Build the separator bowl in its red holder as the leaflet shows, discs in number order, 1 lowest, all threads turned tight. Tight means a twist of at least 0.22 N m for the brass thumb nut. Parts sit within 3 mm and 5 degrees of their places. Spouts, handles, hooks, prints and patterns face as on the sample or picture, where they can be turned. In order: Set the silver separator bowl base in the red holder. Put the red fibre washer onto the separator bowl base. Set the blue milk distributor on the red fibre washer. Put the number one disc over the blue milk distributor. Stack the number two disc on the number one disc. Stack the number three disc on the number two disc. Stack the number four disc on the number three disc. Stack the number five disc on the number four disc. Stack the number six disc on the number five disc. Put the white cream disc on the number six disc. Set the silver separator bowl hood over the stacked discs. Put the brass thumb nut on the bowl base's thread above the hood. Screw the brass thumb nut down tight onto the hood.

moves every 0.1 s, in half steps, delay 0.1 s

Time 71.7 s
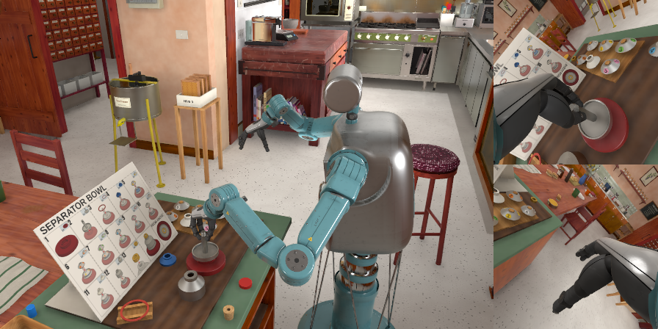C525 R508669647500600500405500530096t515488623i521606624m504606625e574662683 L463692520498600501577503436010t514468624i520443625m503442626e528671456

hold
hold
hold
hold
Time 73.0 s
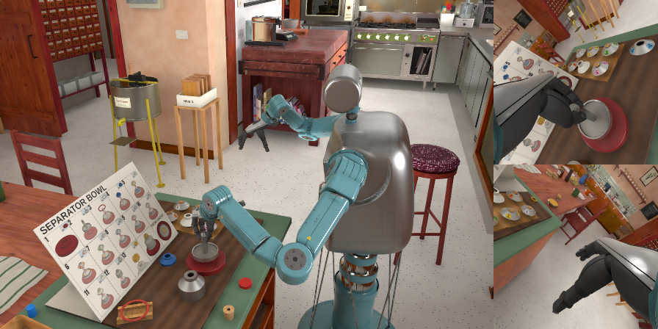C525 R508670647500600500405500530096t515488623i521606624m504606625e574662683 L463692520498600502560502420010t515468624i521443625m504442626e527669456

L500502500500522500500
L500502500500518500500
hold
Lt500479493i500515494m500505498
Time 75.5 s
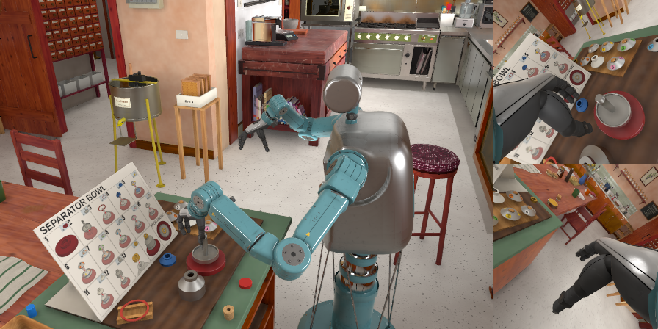C525 R508670647500600500405500530096t515488623i521606624m504606625e574662683 L454685510499600502570502429063t515493624i522415626m504415625e525665455

L440518432498464499500t500508500
L436520427498466499500
L434520427499466502500
L436520427499464502500
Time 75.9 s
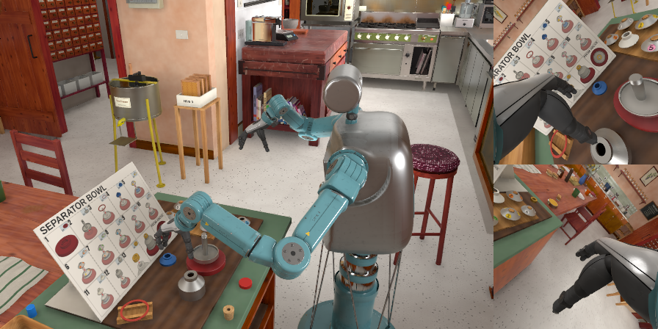C525 R508670647500600500405500530096t515488623i521606624m504606625e574662683 L442688496500600501587501450091t515507624i521400626m504400625e524664455

L436520427498464499500
L436522427498466499500
L439520434497466501500
L447518440499466502500
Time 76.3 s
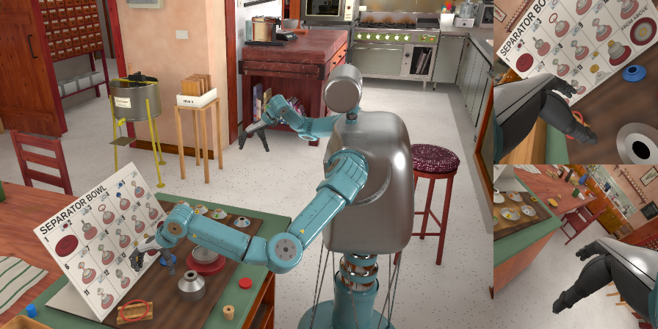C525 R508670647500600500405500530096t515488623i521606624m504606625e574662683 L428693480500600501597500474091t515507624i521400626m504400625e519663460

L455520451499468502500
L463524459497474501500
L472528470497482501500
L482530482499486502500
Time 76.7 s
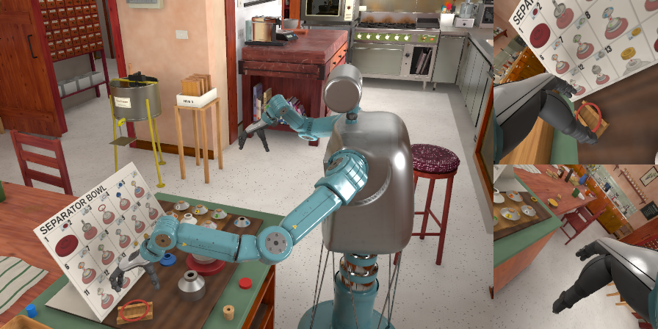C525 R508670647500600500405500530096t515488623i521606624m504606625e574662683 L418697468500600501600500497091t515507624i521400626m504400625e513661465

L491522491
L496508498
hold
hold
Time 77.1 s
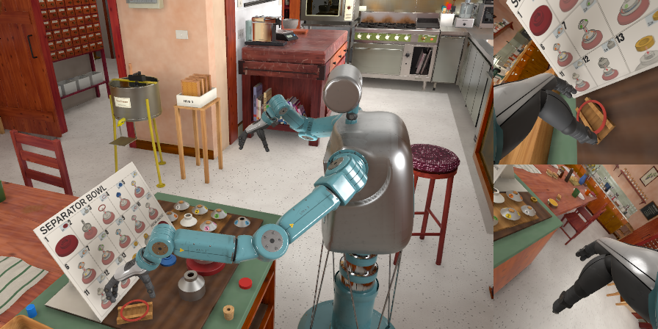C525 R508670647500600500405500530096t515488623i521606624m504606625e574662683 L416702466500600501600500503091t515507624i521400626m504400625e512661468

hold
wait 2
L501514498498492499500
L499530497499484497500
L498544499501486498500
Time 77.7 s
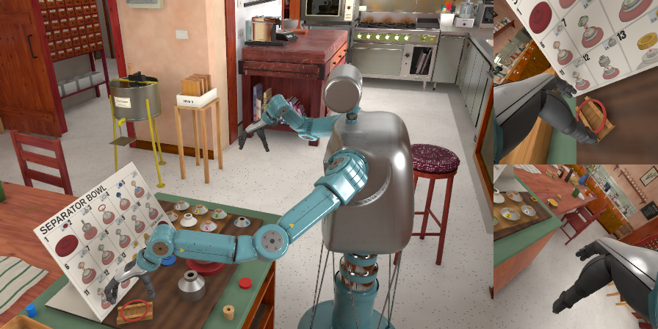C525 R508670647500600500405500530096t515488623i521606624m504606625e574662683 L416704465500600500600500507091t515507624i521400626m504400625e512661468

L500548500
L502542501
L500530500
L500516500
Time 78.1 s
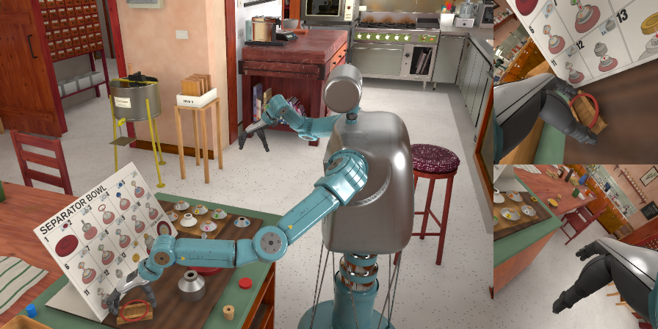C525 R508670647500600500405500530096t515488623i521606624m504606625e574663683 L416713465500600500599500511091t515507624i521400626m504400625e512664470

hold
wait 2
Lt500494500i500505500m500505500
Li500510500
Lm500505500
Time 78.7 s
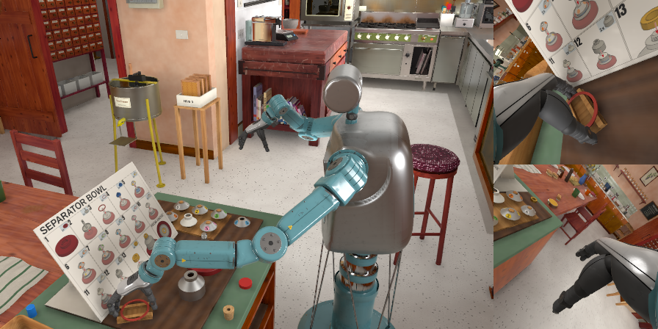C525 R508670647500600500405500530096t515488623i521606624m504606625e574662683 L416714465500600500599500511086t515504624i521403626m504402625e512665471

L498500499t500495500i500503500m500505500
Lt500499500i500498500m500505500
Lt500496501i500501500m500501500
Lt500494501i500505500
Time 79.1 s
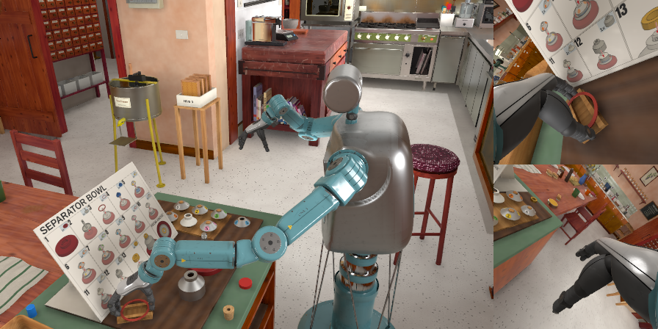C525 R508670647500600500405500530096t515488623i521606624m504606625e574662683 L416714465500600500599500511078t515500624i521407626m504408625e512665471

Lm500499500
Lt500494500
Lm500501500
hold
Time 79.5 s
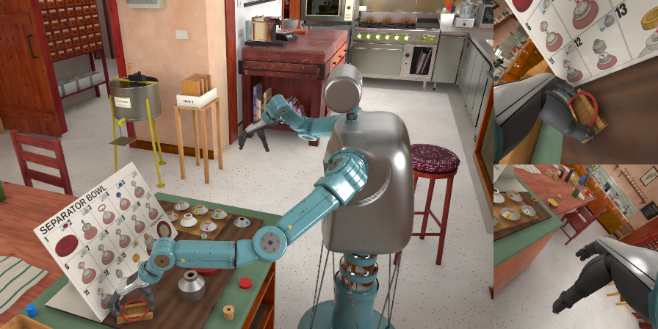C525 R508670647500600500405500530096t515488623i521606624m504606625e574662683 L416714465500600500599500511076t515499625i521408625m504407625e512665471

Li500505500
hold
L500498500
L500492500
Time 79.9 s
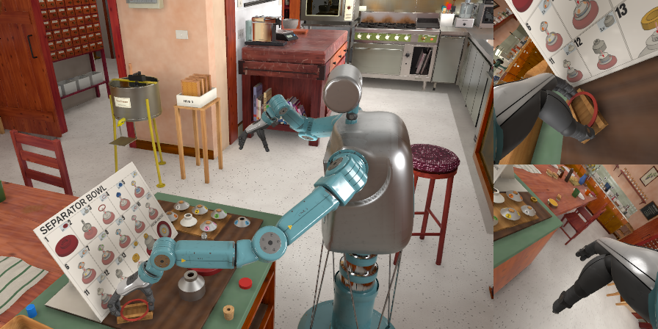C525 R508670647500600500405500530096t515488623i521606624m504606625e574662683 L416714465500600500599500511076t515499624i521408625m504407625e512665471

L500478500500504500500
L502460501500512500500
L503440504500520500500
L505420507500528500500
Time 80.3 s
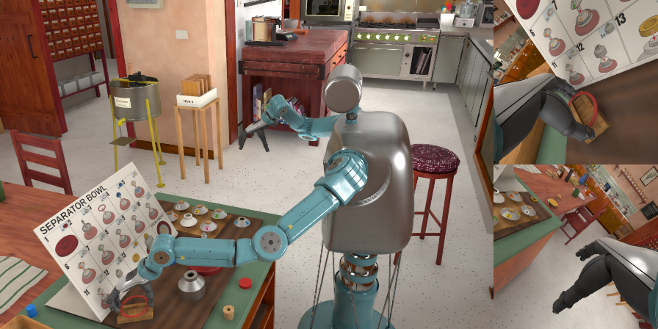C525 R508670647500600500405500530096t515488623i521606624m504606625e574662683 L416709465501600500600499507076t515499624i521408625m504407625e512663470

L512412515500534500500
L523412525500536500500
L530426533500536500500
L535446538500538500500
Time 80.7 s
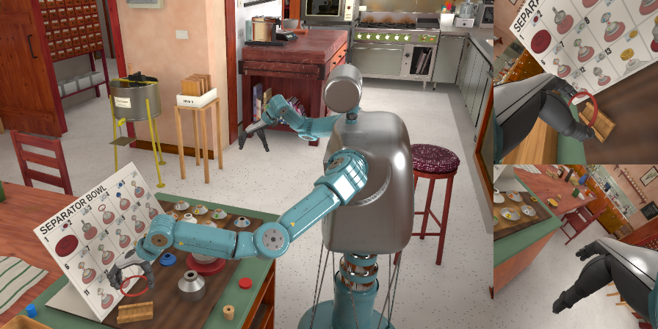C525 R508670647500600500405500530096t515488623i521606624m504606625e574662683 L419692469500600500599500484076t515499624i521408625m504407625e512658465

L537464541501538498500
L542478546501536498500
L549486554501536498500
L558494563501536498500
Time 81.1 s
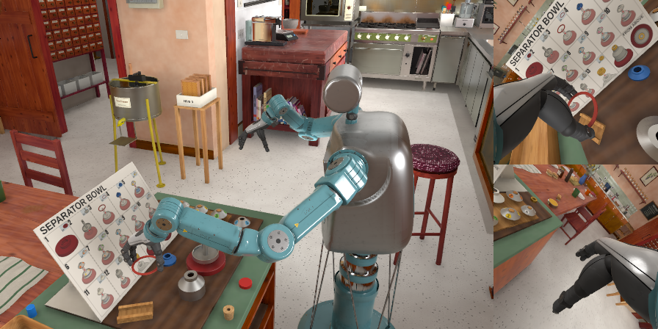C525 R508670647500600500405500530096t515488623i521606624m504606625e574662683 L427683478500600499591500458076t515499624i521408625m504407625e514658462

L564498573501536498500
L569500577503536499500t501494501
L569502577503536499500e521512486
L569502577501536498500
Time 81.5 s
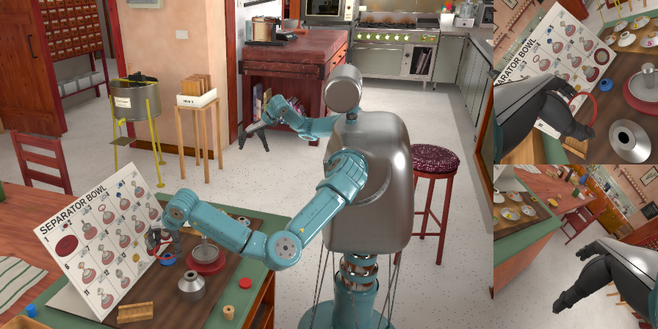C525 R508670647500600500405500530096t515488623i521606624m504606625e574662683 L440681493500600499576500435076t515499624i521408625m504407625e519662458

L567502576501538498500
L565502575501538498500
L557502565501534498500
L545502549501532498500
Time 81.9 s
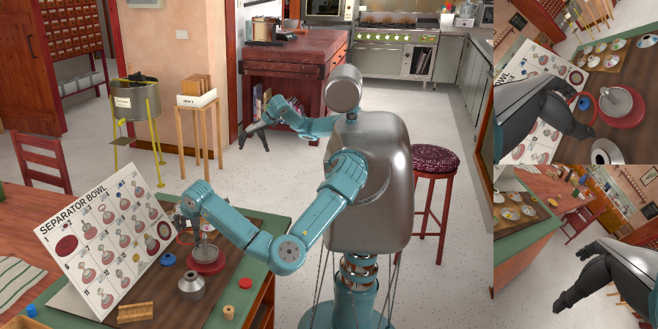C525 R508670647500600500405500530096t515488623i521606624m504606625e574662683 L454682509500600499555499416076t515499625i521408625m504407625e522664458

L535508538501524498500
L528514534502516501500
L520514523
L508506511501502498500
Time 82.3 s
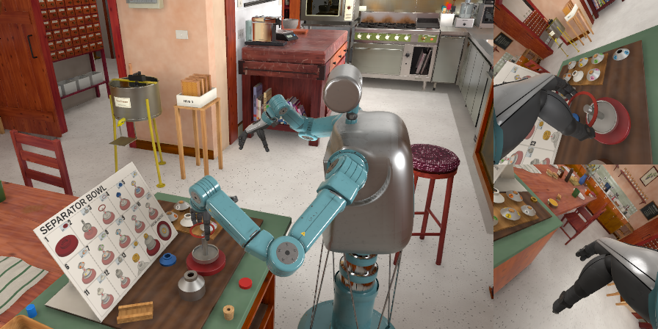C525 R508670647500600500405500530096t515488623i521606624m504606625e574662683 L462683518500600499539500408076t515499625i521408625m504407625e522666459

hold
hold
hold
hold
hold
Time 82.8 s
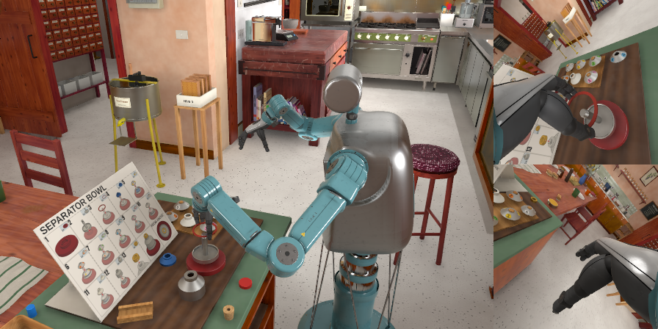C525 R508670647500600500405500530096t515488623i521606624m504606625e574662683 L463684520500600500538500407076t515499625i521408625m504407625e522667460

hold
L498514499
L496530498
L496548498
L498558499499500502500
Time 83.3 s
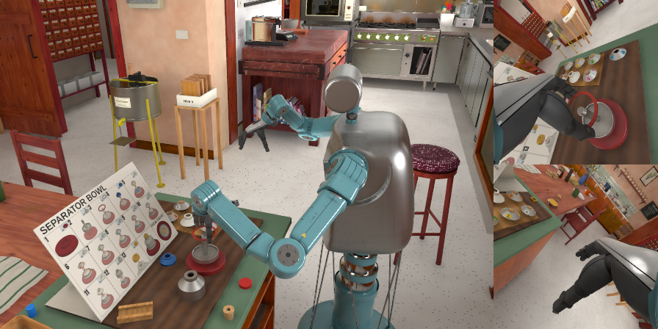C525 R508670647500600500405500530096t515488623i521606624m504606625e574662683 L463690520501600500538500407076t515499625i521408625m504407625e523669460

L500562500
L500558500
L500544500
L500530500
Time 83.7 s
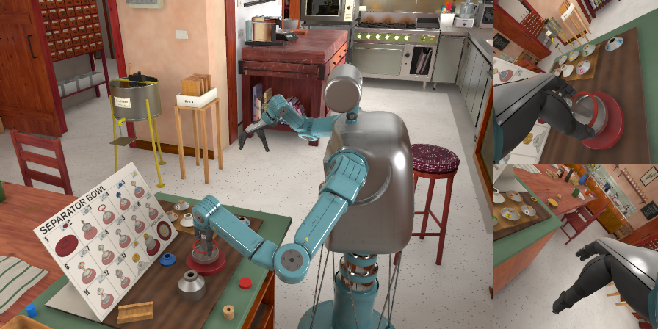C525 R508670647500600500405500530096t515488623i521606624m504606625e574662683 L463701519500600499538500407076t515499625i521408625m504407625e526672460

hold
L500504500
L500500500
hold
Lt501496500i500504501
Lt500499500i500501500
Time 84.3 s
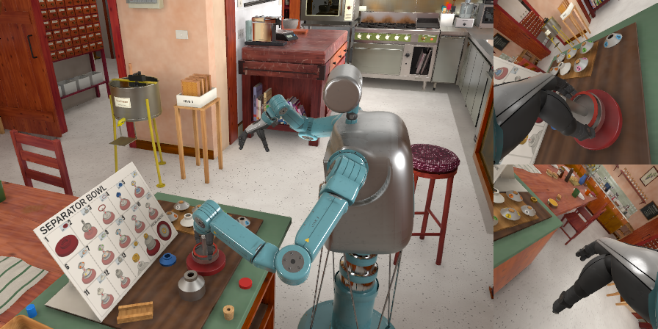C525 R508670647500600500405500530096t515488623i521606624m504606625e574662683 L463704519500600499538500407076t515499625i521408625m504407625e527674460

Lt500501500i500499500m500499500
Lt500501500i500499500m500498500
Lt500502500i500498500m500497500
Lt500502500i500497500m500497500
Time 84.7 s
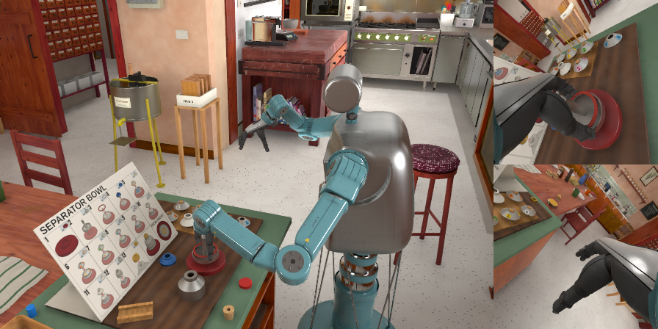C525 R508670647500600500405500530096t515488623i521606624m504606625e574662683 L463704519500600499538500407079t516500624i521407625m504406625e527674460

Lt500506500i500493500m500494500
hold
hold
hold
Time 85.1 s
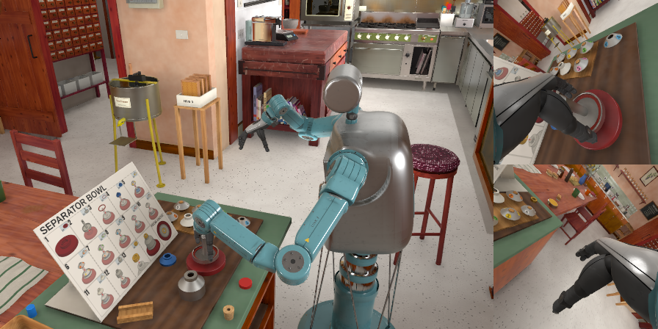C525 R508670647500600500405500530096t515488623i521606624m504606625e574662683 L463704519500600499538500407092t515507624i521399625m504400625e527673460

hold
Li500501500
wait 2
L500476500500498500500
L500450500500496500500
L500424500500494500500
L493414501500492500500
